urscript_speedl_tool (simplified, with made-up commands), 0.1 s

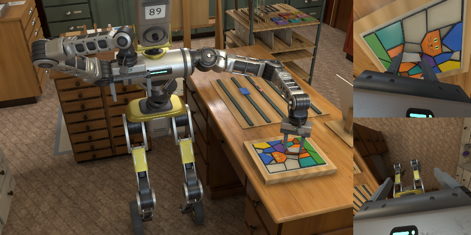R -184 579 1064, 0 100 0, -98 0 -22, 110. L 425 868 1104, 0 100 0, -92 0 38, 49. Base. Camera 931, -3 54 84, 100 5 0

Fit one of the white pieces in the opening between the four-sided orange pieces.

right: speedl(in_tool([0.000, 0.000, 0.000, 0.00, 0.00, 0.00]), a=5)
right: rq_move(0)
left: speedl(in_tool([0.044, -0.005, 0.013, -0.01, -0.01, 0.10]), a=5)
left: rq_move(150)
set_base([0.000, 0.000, 0.00])
